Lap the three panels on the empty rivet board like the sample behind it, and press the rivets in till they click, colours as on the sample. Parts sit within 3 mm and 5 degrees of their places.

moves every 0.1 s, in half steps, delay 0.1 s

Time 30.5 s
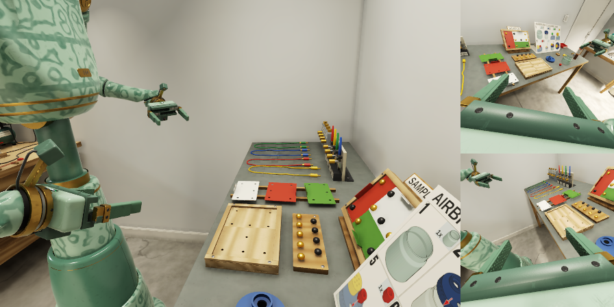C518 R442554359538539584590506457110e371498353 L445545500555535424420498441110e347499537

hold
B502500499
B505500497
B511500494
B517501490
B522501487
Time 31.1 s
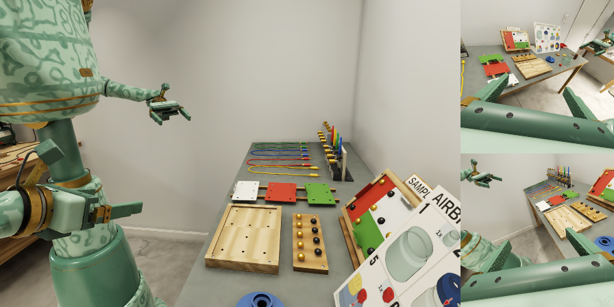C518 R443554358539539583589505456110e373498353 L448545498554534424419498441110e350499537

B526501485
B530501483
B533501481
B534500480
B535500480
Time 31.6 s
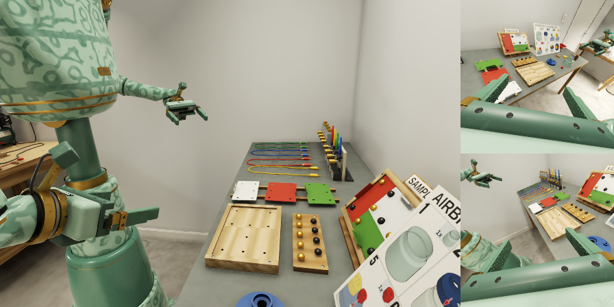C518 R453554353544539581587506450110e381498352 L466545493550535420416498446110e369499538

B535501480
B534501480
B531501481
B528501484
B524501486
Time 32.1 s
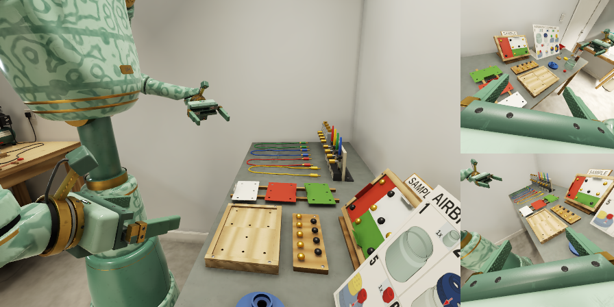C518 R464554346549540578583506444110e392498350 L487545484544535417412498453110e393499536

B519500489
B514500492
B509500495
hold
hold
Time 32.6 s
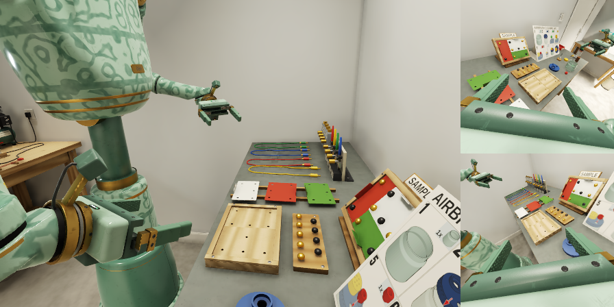C518 R468555342552539576581506442110e397498348 L496545480541535416411498455110e405499534

hold
hold
hold
hold
hold
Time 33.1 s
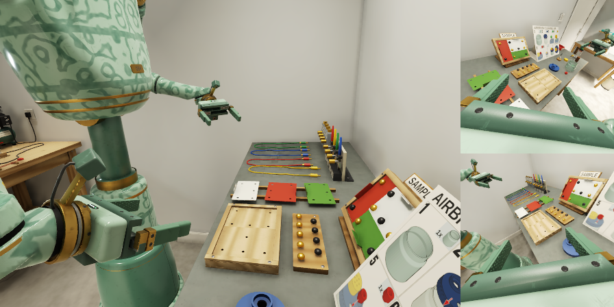C518 R468554342552539576581506442110e397498348 L495545480541535416411498455110e406499534

hold
hold
L501500498501500498500
L508502496504502495500
L516506493509502489500
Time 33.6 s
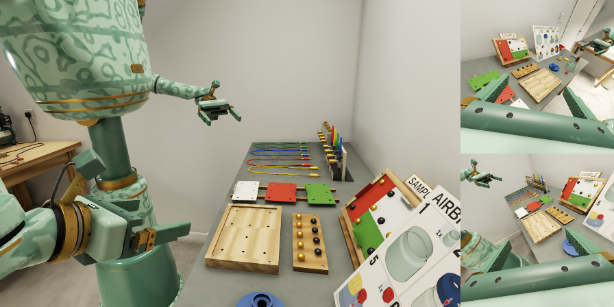C518 R468554342552539576581506442110e397498348 L496545480541535416410499455110e406499534

L526510490517504483500e521504499
L538512485523506475500e530506501
L551512482529508467500e540508499
L563512479536510459500e546510491
L576506476542512451500e554508490
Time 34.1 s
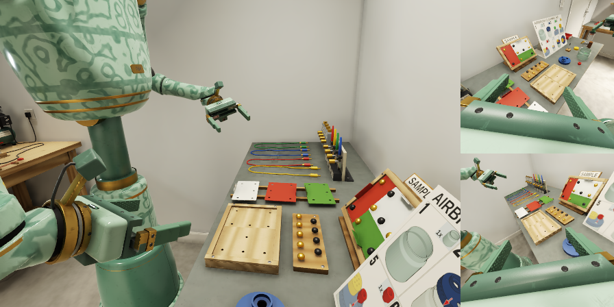C518 R468554342552539576581506442110e397498348 L505548476545541421411526463110e412501533

L587500475549514442500e562506491
L597488473557516433500e567504490
L607474473562520424500e574500488
L618454469568522413500e581496486
L623434466572524404500e585490487
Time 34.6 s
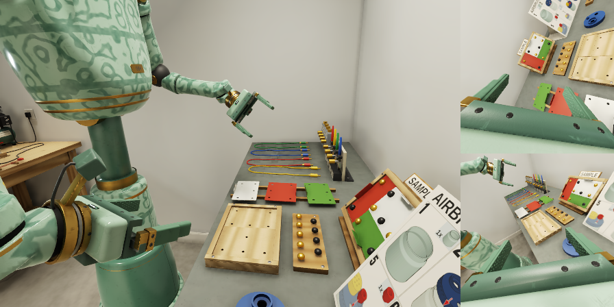C518 R468554342552539576581506442110e397498348 L530545469561545434442581501110e429502530

L622410460577524395500e589486485
L617384453582524386500e591478483
L605360443585526379500
L587340434589526371500
L563328422589526364500
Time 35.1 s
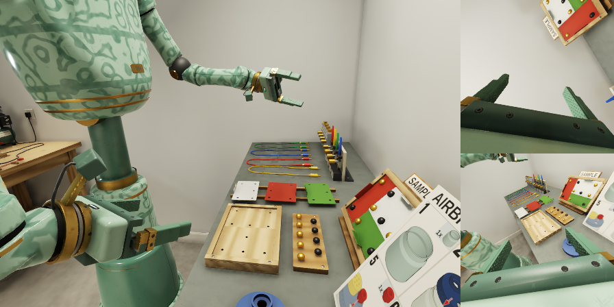C518 R468555342552539576581506442110e397498348 L560516456580516442535566566110e452497526

L535326412586526359500
L504332406585526353500
L474352405582528351500
L449380410578530352500
L435412422574532351500
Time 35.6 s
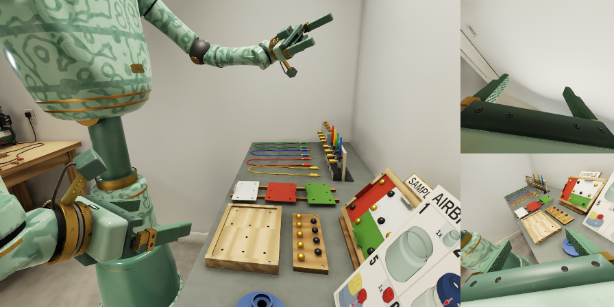C518 R468555342552539576581506442110e397498348 L562475433554474420553436556110e475484522

L427446438570536356500e565416499
L430480459567540364500e558410501
L440506485563544371500
L454526512561548380500
L473540537561550393500
